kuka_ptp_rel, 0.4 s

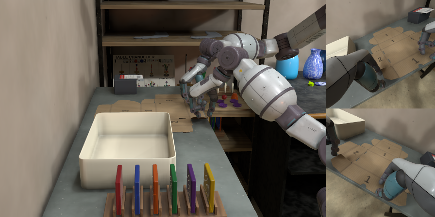R joints 46 51 -40 105 57 -63 27, 658 -235 24, -18 20 -96, 96 26 -12, 7, tips 21 38 153, 24 76 154, 8 54 93. L joints 36 12 -30 115 13 -94 45, 619 -8 50, -12 -24 -96, -99 -6 14, 9, tips 22 -38 153, 23 -79 155, 8 -55 93. Torso joints 526. Base. Camera 650 1312 504, 9 -94 -32, -100 -10 1

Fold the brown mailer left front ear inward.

R: PTP_REL {A1 0.13, A2 -0.07, A3 0.01, A4 -0.23, A5 0.14, A6 0.00, A7 -0.18}
R: GRIP(12.3)
R: SET_index({index_x -0.1, index_y 2.4, index_z 0.1})
L: PTP_REL {A1 5.78, A2 0.53, A3 -6.57, A4 -2.17, A5 1.72, A6 -0.81, A7 6.79}
L: GRIP(10.1)
